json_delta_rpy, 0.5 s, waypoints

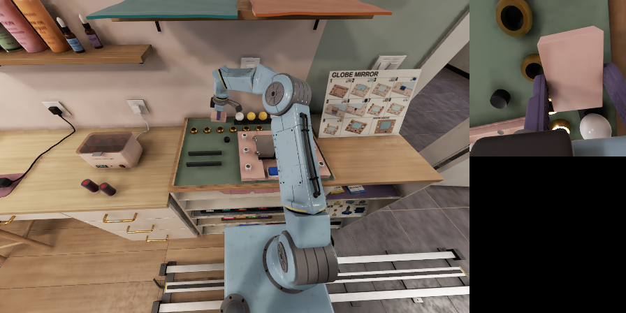R 660 235 80, 2 18 -98, 99 -10 0, 49. Base. Camera 16 182 576, 62 -3 -79, -4 -100 0

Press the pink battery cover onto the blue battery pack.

{"arm": {"position": {"x": -136.5, "y": -112.5, "z": 26.8}, "rotation": {"roll": -0.1, "pitch": -0.1, "yaw": 2.9}, "grip": 0.55}, "base": {"forward": 0.1, "left": 0.0, "turn_left": 0.0}}
